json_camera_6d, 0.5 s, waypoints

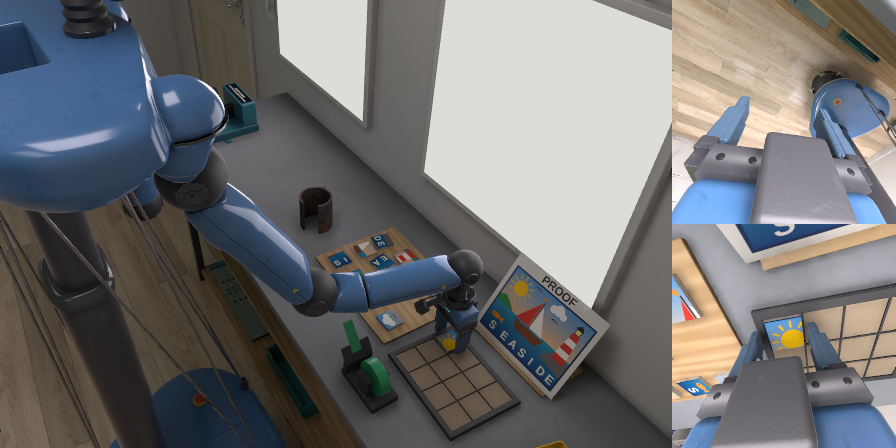R 266 262 1343, -1 77 64, 47 57 -68, 64. L -589 -96 1811, -1 76 65, 75 43 -50, 94. Base. Camera 1092, 1 -76 -64
{"right": {"position": [0.266, 0.262, 1.343], "rotation": [0.884, -0.296, 0.363, 0.468, 0.569, -0.676], "gripper": 0.064}, "left": {"position": [-0.589, -0.096, 1.811], "rotation": [0.659, -0.484, 0.576, 0.752, 0.432, -0.497], "gripper": 0.094}, "base": [0.000, 0.000, 0.000]}

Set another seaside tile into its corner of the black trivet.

{"right": {"position": [0.191, 0.150, 1.438], "rotation": [0.802, -0.381, 0.461, 0.598, 0.516, -0.613], "gripper": 0.064}, "left": {"position": [-0.589, -0.096, 1.811], "rotation": [0.659, -0.484, 0.576, 0.752, 0.432, -0.498], "gripper": 0.094}, "base": [0.000, 0.000, 0.000]}
